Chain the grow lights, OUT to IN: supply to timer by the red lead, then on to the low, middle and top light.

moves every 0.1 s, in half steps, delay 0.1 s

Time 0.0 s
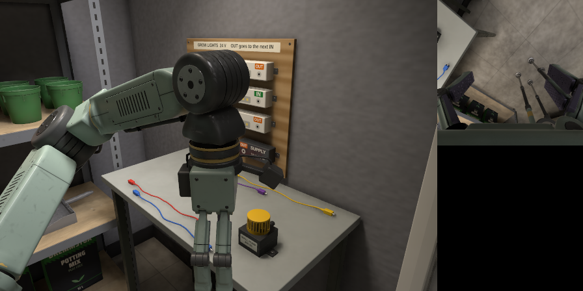C520 R500570336502600497490498401120e428541384

hold
R500494500
R500480500e500482500
R500464500e500464500
R500452500e500452500
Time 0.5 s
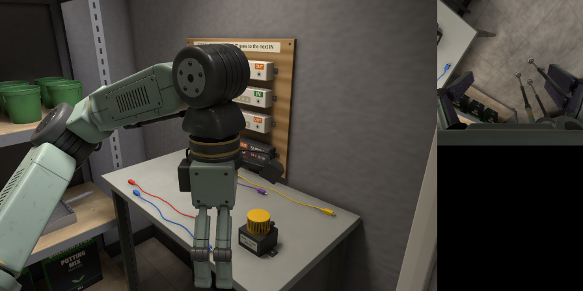C520 R500567336502600497490497401120e428540384

R500450500e501452497
R500452500e501454497
R499464498e500462500
R500478500e500470504
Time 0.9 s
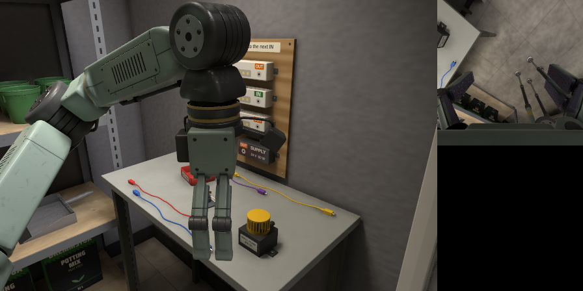C520 R500557336502600497490498401120e428530383

hold
hold
hold
hold
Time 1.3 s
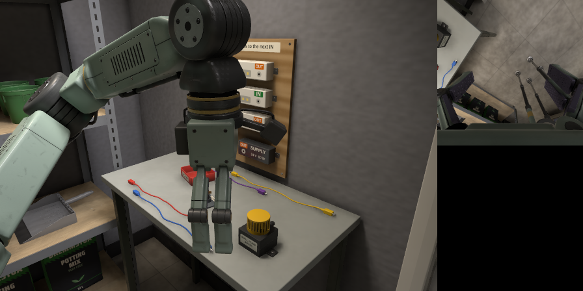C520 R500555336502600497490498400120e428526384

hold
hold
R500500496497500499500
R501502490494498499500
R503504482491498497500e491502501
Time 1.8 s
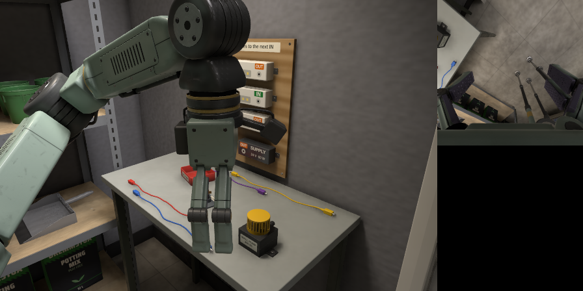C520 R500555335503600496490496401120e428526384

R503506475485496495500e487502501
R503504467480496494500e484506505
R504504462474494493500e483510506
R504502455471492492500e478510507
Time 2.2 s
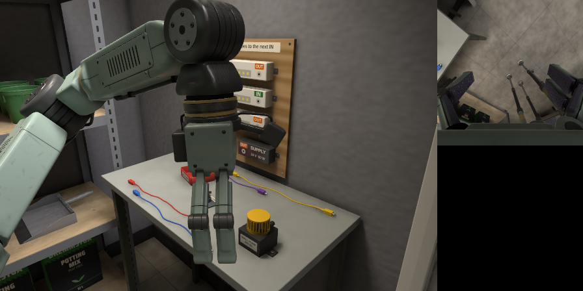C520 R501556330506599484493485401120e426527385

R504498447467490493500e477512508
R503490441462488493500e475514509
R504484436457484492500e470516509
R506476435454482491500e465516508
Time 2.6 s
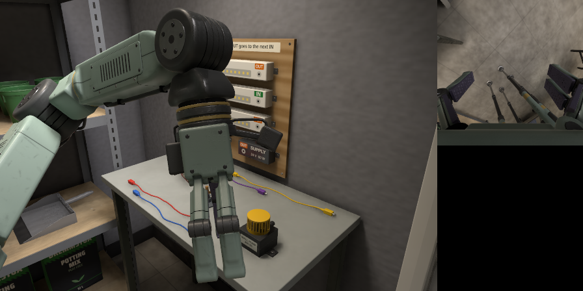C520 R502555318513591461499461408120e421529386

R507466434448478493500e462518508
R509456437445476495500e460522509
R512444440440472496500e458524508
R513434449438470497500e455524508
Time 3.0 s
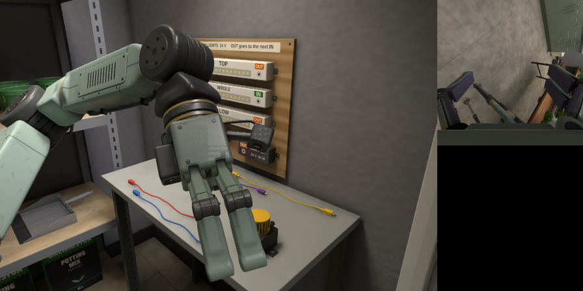C520 R503548304526571434511430429120e414532387

R516422461432466498500e451526505
R520414475429464500500e450526504
R523412495428462503500e449528502
R526412514428460506500e449528502
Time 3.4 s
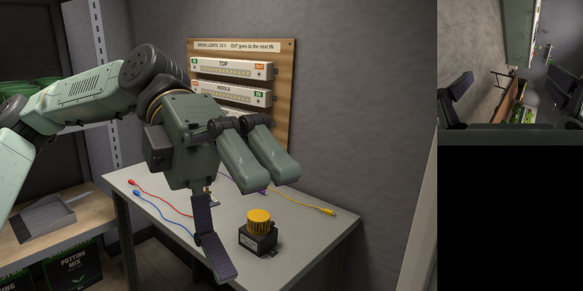C520 R507531297545534418523406474120e404536388

R527412535422456508500e448530497
R527422556423454509500e445530495
R526434578424452511500e445530492
R528448599423450514500
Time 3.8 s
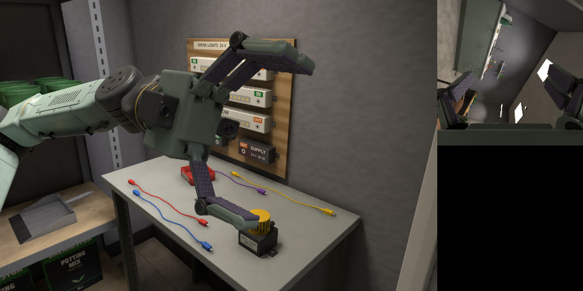C520 R513514305570495429528410534120e393541387

R526466621423448516500
R523484640421446518500
R517504656423444516500e458522487
R508528661426444519500e465522489
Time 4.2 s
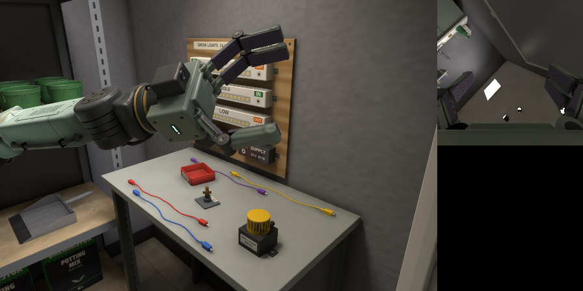C520 R518508332592475470514448584120e382546385

R498548675426440521500e468514487
R486566678429438522500e471502485
R472584675432436524500e477498486
R456598664435436525500e480496487
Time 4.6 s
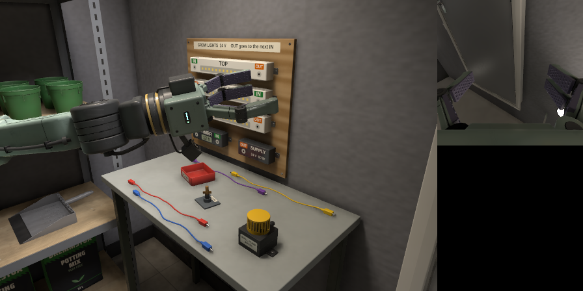C520 R516519368597488523477498597120e375550382

R440606650436436527500e485490488
R424614634439436527500e488488489
R414612610445438526500e492488491
R407612588449440528500e497488495
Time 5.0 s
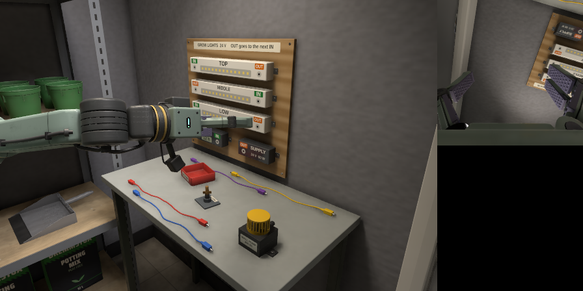C520 R503542398576523561435529570120e371550380

R404610569452442529500
R405602552455446526500
R411592536460450526500
R416586525462452527500e519488507
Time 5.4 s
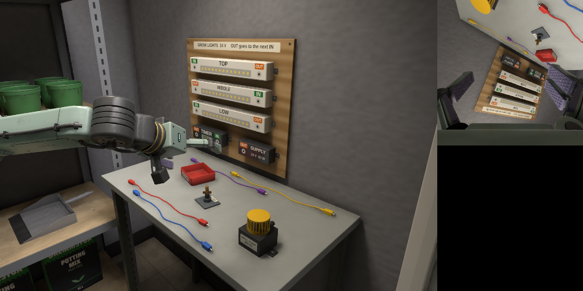C520 R483565412542558570409532527120e369549378

R424576515465454527500e525490513
R433566510471458526500
R443552503477462524500
R451544501481466522500
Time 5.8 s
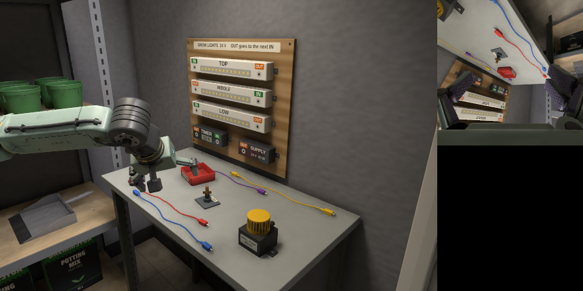C520 R467581415508578562402517491120e372547380

R460532500485472517500
R468524499488478515500
R475516497491482513500
R486510497495488508500
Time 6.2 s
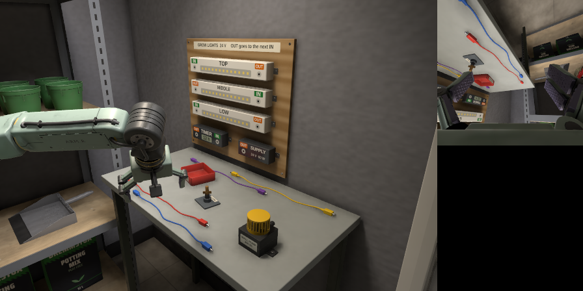C520 R459587414486584553404503471120e376545381

R492506498
hold
hold
hold
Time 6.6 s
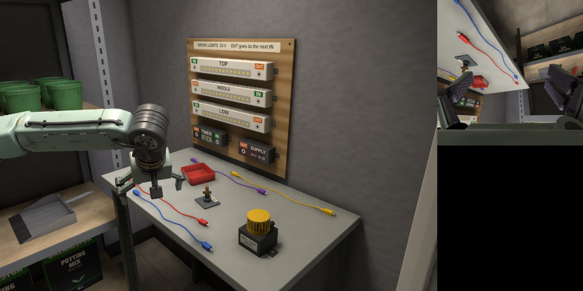C520 R457588414482584551406500467120e378544382

B501501500
B504505500
R501500502 B510511500
B516518500
B521524500
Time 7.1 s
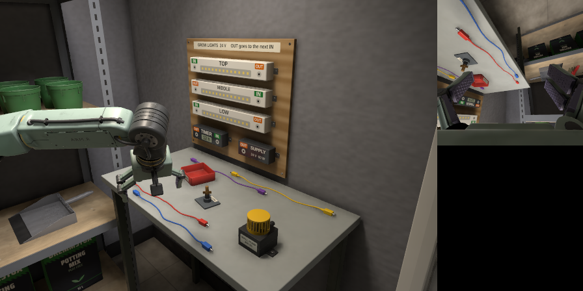C520 R457588418482584552405500467120e377544385

B525529500
B528533500
B531536500
B534539500
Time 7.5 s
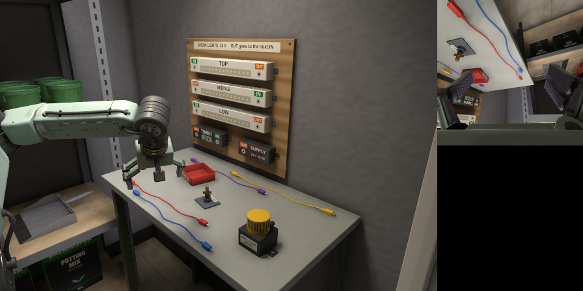C520 R455588435482584552405500467120e376544400

B537542501
B538543501
B537543500
B536542500
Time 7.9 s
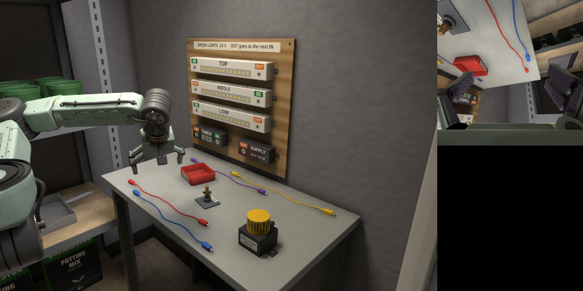C520 R452588458482584551406500467120e373544423

B534539500
B531536500
B529533500
B524528500
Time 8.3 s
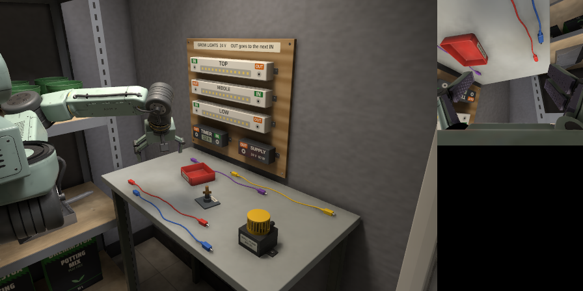C520 R449588480482584551406500467120e370544445

B520523500
B515517500
B510511500
hold
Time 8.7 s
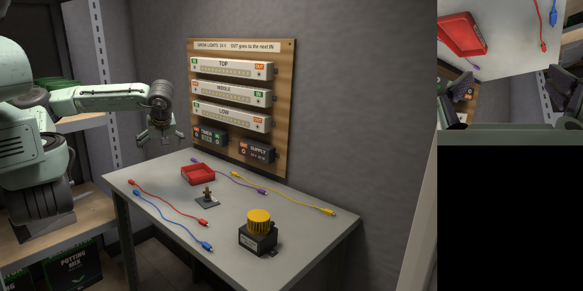C520 R448588492482584551406500467120e369544459

hold
hold
R481512500499490498460e488486489 B500501500
R460528504497478495460e474480478
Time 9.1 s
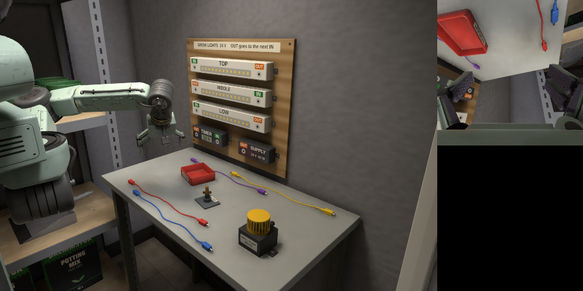C520 R448588492482584551406500467120e369544460

R442542509495470492460e459500477
R432550513495466489460e450524477
R423550514496462493460e452522476
R417544511497460499460e464488470
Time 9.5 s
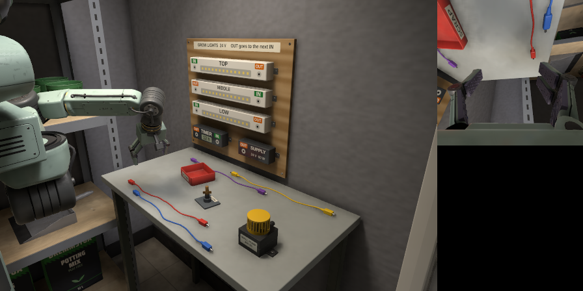C520 R434598495477587544416505446093e361544456

R426538503499466506460e480478477
R440536496499472510460e494488490
R463540495498482508460e501504502
R485538498499492506467
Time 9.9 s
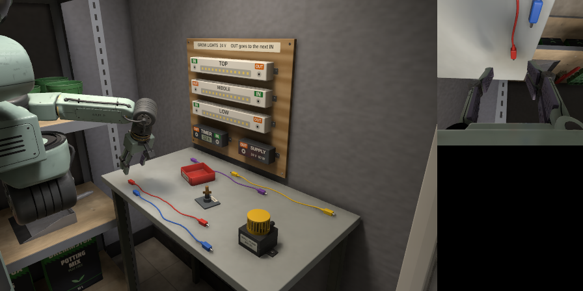C520 R420606495464586536431501428056e355543451

R496526498
R501510497500500500500
hold
hold
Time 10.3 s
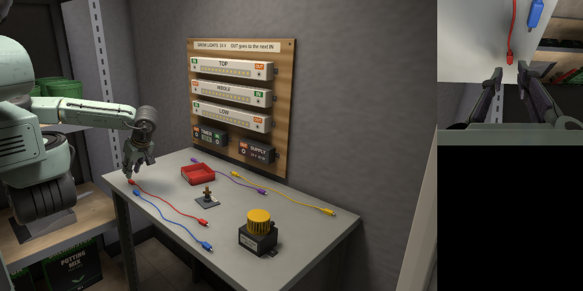C520 R419611494462586535432500426028e356544452

hold
hold
R501500502
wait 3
R500514500
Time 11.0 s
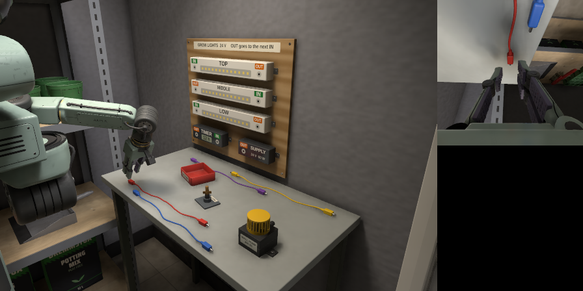C520 R419611495462586535432500427028e356545452

R498528501
R498534501
R500530500502498499500
R502524499
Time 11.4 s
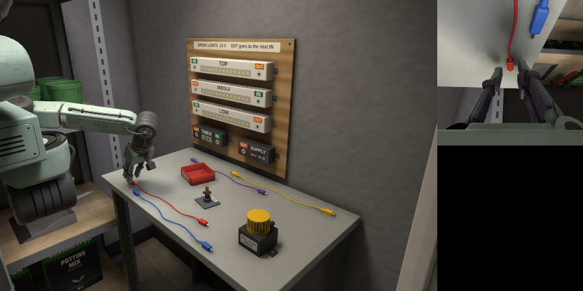C520 R419616495462586535432500426028e356547453

R500516500
R500508500
R500504500
hold
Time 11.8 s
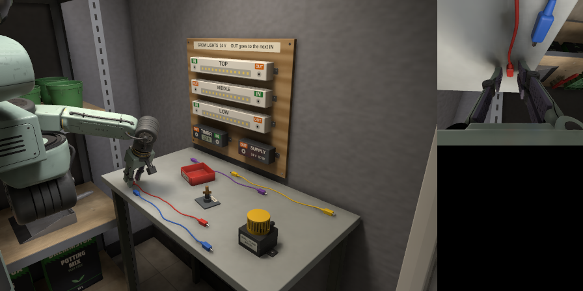C520 R419619495462586535433500426028e356550454

R500500500500500500472
hold
hold
hold
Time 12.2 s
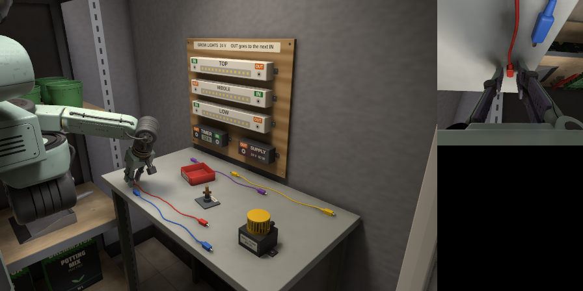C520 R419619495462586535433500426021e356550454

hold
hold
hold
hold
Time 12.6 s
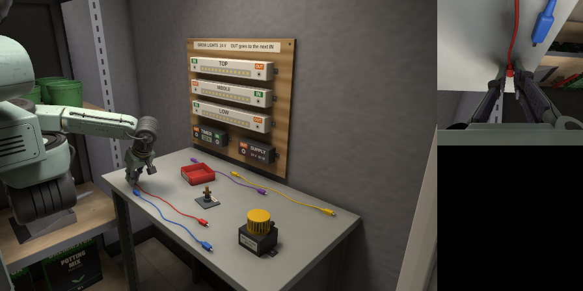C520 R419619495462586535433500426013e356550454

hold
hold
R500476500e498482494
R501450502500502500500e497466488
